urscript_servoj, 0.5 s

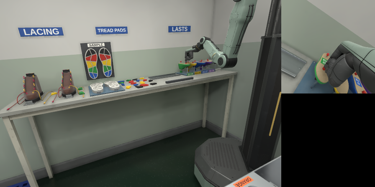R joints 62 7 114 18 -71 -12, 425 -452 954, 27 -13 -95, 66 -69 29, 0, tips 28 53 97, 23 59 149, 8 52 90, -13 48 80. Torso joints 671. Base. Camera 292 1085 1111, 38 -87 -31, -92 -38 -7
servoj([1.0772, 0.1279, 1.9974, 0.3158, -1.2363, -0.2089])
rq_move(255)
set_thumb([0.028, 0.053, 0.097])
set_index([0.023, 0.059, 0.149])
set_middle([0.008, 0.052, 0.090])
set_ring([-0.013, 0.048, 0.080])
set_torso([0.671])
set_base([0.000, 0.000, 0.0000])

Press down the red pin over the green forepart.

servoj([1.0392, 0.2104, 1.9833, 0.2430, -1.3069, -0.1236])
set_thumb([0.028, 0.053, 0.096])
set_index([0.023, 0.058, 0.149])
set_base([0.000, 0.000, 0.0001])
